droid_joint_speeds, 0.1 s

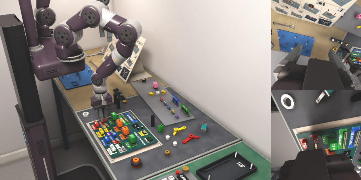R joints 46 56 46 120 1 -42 -133, 147 -281 37, -1 -1 -100, 100 -7 -1, 13. L joints -7 11 27 110 0 32 7, 387 146 289, 0 0 -100, 0 -100 0, 94. Torso joints 922. Base. Camera -301 -1407 846, 43 76 -48, 86 -51 -3

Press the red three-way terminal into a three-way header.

[0.05, 0.09, 0.01, -0.10, 0.00, 0.00, -0.05, 1.00, -0.01, 0.00, 0.00, 0.00, 0.00, 0.00, 0.01, 0.00, -0.001, 0.000, 0.000, 0.00]
